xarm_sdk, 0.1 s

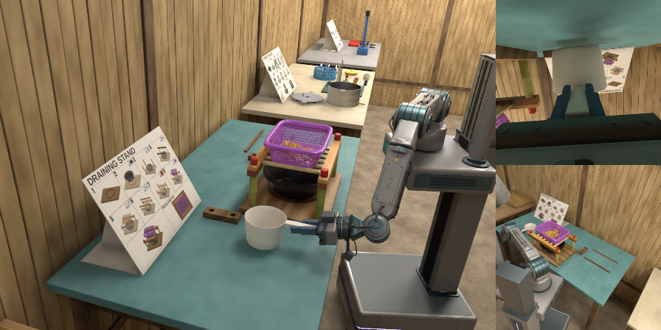R 583 497 85, 94 -27 -20, 28 96 0, 21. Base. Camera 728 1535 771, 0 -90 -43, -100 -2 4
arm.set_servo_cartesian([583.2, 497.4, 85.5, 179.5, 78.3, 163.3])
arm.set_gripper_position(166)
base.move(0.0, 0.0, 0.0)

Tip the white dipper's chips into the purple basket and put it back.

arm.set_servo_cartesian([582.6, 496.7, 73.4, 180.2, 78.3, 164.2])
arm.set_gripper_position(0)
base.move(0.2, 0.0, 0.0)
